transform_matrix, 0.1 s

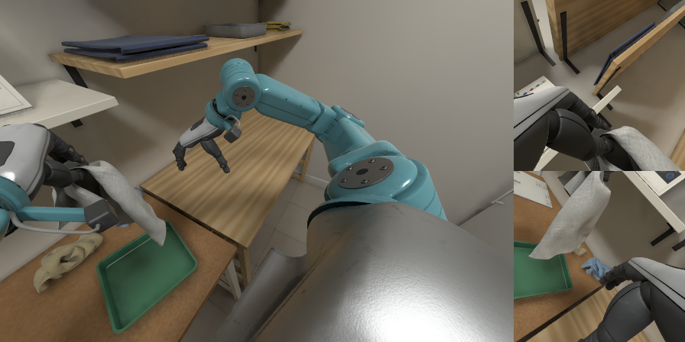R 410 -260 333, 0 0 -100, 88 47 0, 96, tips 15 -12 123, 21 105 124, 4 107 125. L 466 -70 442, 58 -27 -77, -69 33 -64, 0, tips 15 -37 125, 22 -51 126, 5 -50 126. Base. Head -55 43. Camera 109 -68 626, 42 -60 -68, -82 -57 0
right matrix: -0.473 0.881 0.001 0.410 0.881 0.473 0.004 -0.260 0.003 0.003 -1.000 0.333; gripper: 0.096; thumb: 0.015 -0.012 0.123; index: 0.021 0.105 0.124; middle: 0.004 0.107 0.125
left matrix: -0.425 -0.694 0.581 0.466 -0.905 0.325 -0.274 -0.070 0.001 -0.643 -0.766 0.442; gripper: 0.000; thumb: 0.015 -0.037 0.125; index: 0.022 -0.051 0.126; middle: 0.005 -0.050 0.126
base: 0.000 0.000 0.000
head: -0.961 0.750

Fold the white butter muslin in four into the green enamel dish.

right matrix: -0.473 0.881 0.001 0.410 0.881 0.473 0.004 -0.259 0.003 0.003 -1.000 0.333; thumb: 0.015 -0.013 0.123
left thumb: 0.019 -0.070 0.109; index: 0.018 -0.027 0.114; middle: 0.005 -0.038 0.119
base: 0.004 -0.063 0.017
